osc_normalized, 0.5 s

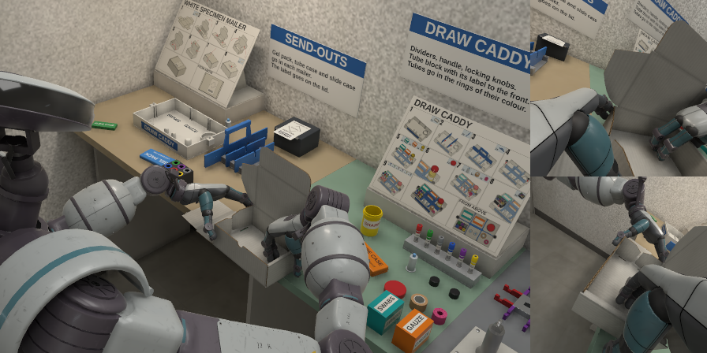R 736 -38 877, -1 -10 -99, 5 99 -10, 72, tips 21 11 153, 30 102 154, 6 104 154. L 736 151 896, 1 -86 -50, -100 0 -2, 119, tips 22 24 145, 30 -141 147, 6 -139 149. Base. Camera -224 -779 1963, 63 54 -56, 69 -72 7

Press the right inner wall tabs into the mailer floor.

[-0.002, -0.002, -0.029, 0.000, 0.000, 0.000, -0.28, 0.000, 0.000, 0.000, -0.002, 0.011, 0.003, 0.000, 0.000, 0.000, -0.004, 0.097, -0.003, -0.046, -0.006, -0.142, -1.00, 0.001, 0.027, -0.013, 0.003, -0.014, -0.013, -0.002, -0.022, -0.020, 0.000, 0.000, 0.000]
